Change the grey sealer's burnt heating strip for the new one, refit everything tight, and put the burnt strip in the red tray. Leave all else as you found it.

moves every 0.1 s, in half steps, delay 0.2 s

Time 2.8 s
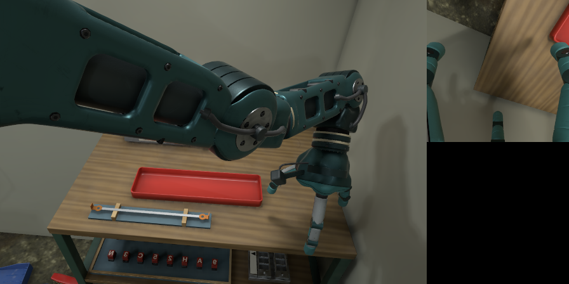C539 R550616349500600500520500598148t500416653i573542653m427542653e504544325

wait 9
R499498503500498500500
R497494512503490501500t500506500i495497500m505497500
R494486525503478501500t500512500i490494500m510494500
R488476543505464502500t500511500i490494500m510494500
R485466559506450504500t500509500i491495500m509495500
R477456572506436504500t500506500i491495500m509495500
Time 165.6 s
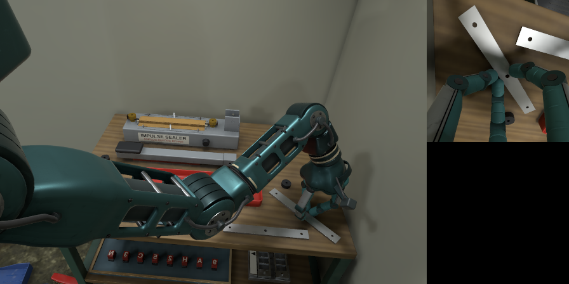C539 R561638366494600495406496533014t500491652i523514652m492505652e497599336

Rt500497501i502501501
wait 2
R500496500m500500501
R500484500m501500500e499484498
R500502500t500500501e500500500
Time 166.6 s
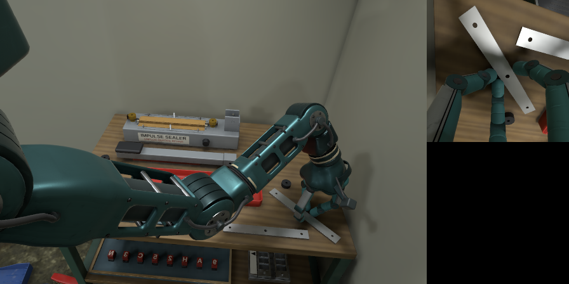C539 R561638366495600495406496533019t500489653i528516653m491505653e497599336

R498494501t500491500i488493499m493504500
R497472503t500484500i493496499m486508500
R492454510500498500500t500483500i498499499m484509500
R477452528500492500500t500490500m490506500
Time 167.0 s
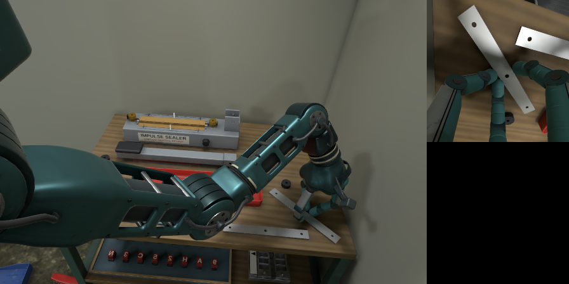C539 R560638366494600495406496533019t500488652i526515653m490506652e497599336

R460458549500486500500
R444462567500482500500
R433462576500480500500
R428464579500480500500
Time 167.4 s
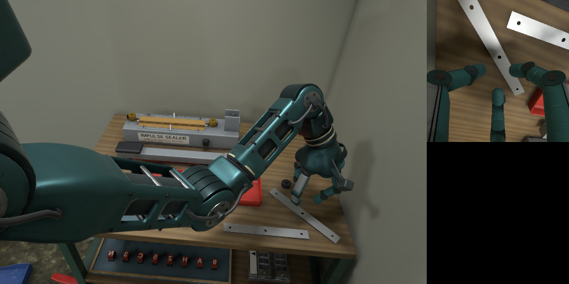C539 R556629372495600495404496528038t500472652i524514652m476514652e496597340

R427464577500480500500
R424468576501478502500
R422470575501478502500
R420470576500478500500
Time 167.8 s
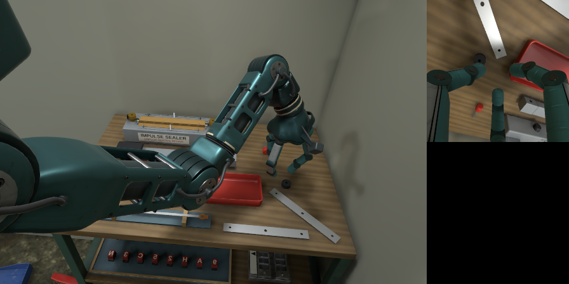C539 R542621388496600494401497513039t500472653i524514652m476514652e490595349

R419472574500480500500
R418474570500480500500
R417476568501478502500
R414476567501478502500
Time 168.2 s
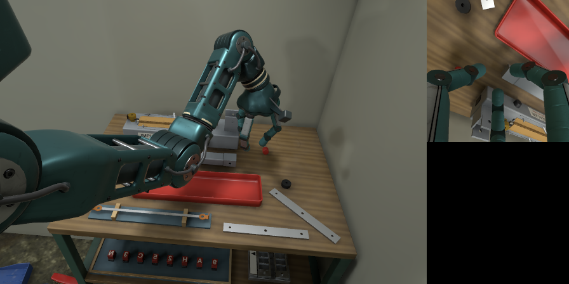C539 R525615404497600494400497498039t500472653i524514652m476514652e482591358

R411480566500480500500
R409488565500480500500
R408496563500478500500
R406502560503478501500
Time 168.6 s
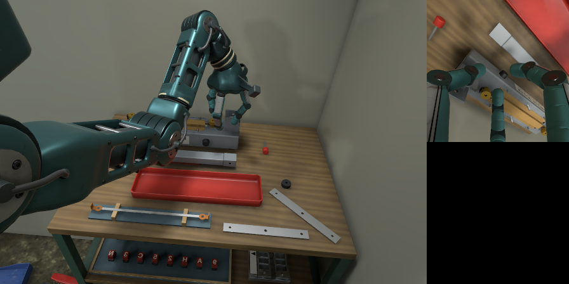C539 R507610418498600493402496482039t500472653i524514652m476514652e472586366

R407508557503478501500
R410512554501480502500
R416512547500482500500
R435508536500486500500
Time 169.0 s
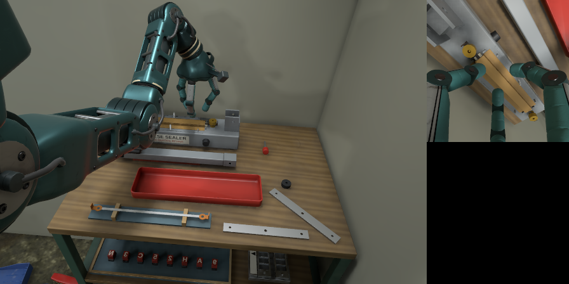C539 R488610431499600493406496467039t500472653i524514652m476514652e461582371

R458506523500490500500
R481502511
hold
R502500499503500501500
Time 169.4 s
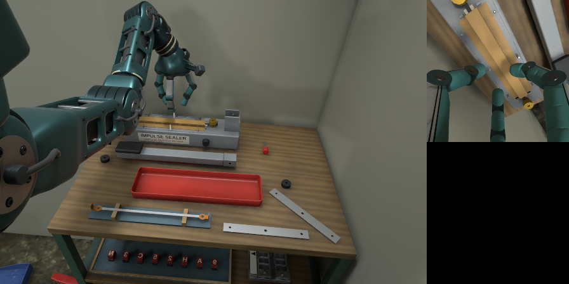C539 R474612439500600492410496457039t500472653i524514652m476514652e454577375

hold
hold
Rt500505502i501501500m504497501
hold
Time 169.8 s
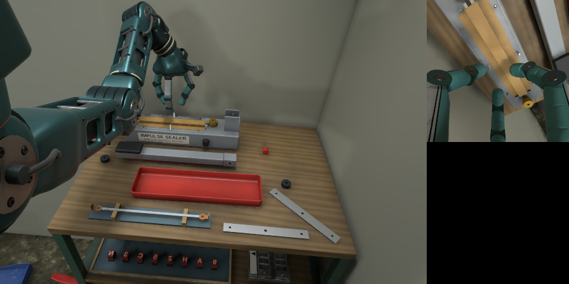C539 R473612440499600493410496456039t500472653i524514652m476514652e453578374

Rt500505502
Rt500508500m504497501
Rt500509499m504497501
Rt500510498m504497501
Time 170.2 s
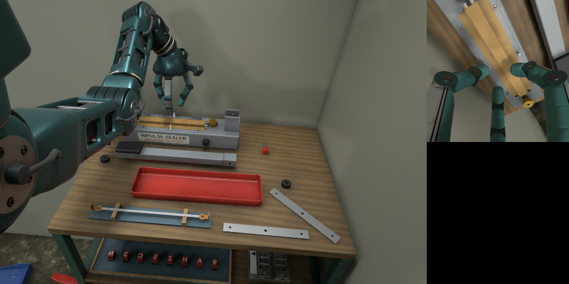C539 R473612440499600493410496456034t500477655i525514652m479512653e453578374

Rt500507498m505497499
Rm506496499
Rm507496498
Rt500501500
